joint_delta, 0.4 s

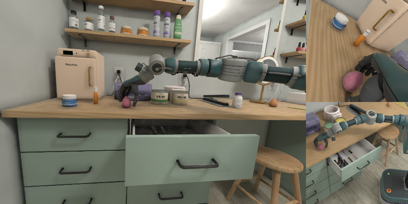R joints 98 -4 -99 36 -106 51 -139, 788 112 809, 18 3 -98, 97 17 18, 63, tips 15 8 124, 21 86 125, 4 86 125, -12 86 121, -27 88 109. Torso joints 436. Camera 304 557 915, 59 -79 -16, -80 -60 5

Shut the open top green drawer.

R547494521489527548478499t500502500i500499500m500499500r500499500l500499500
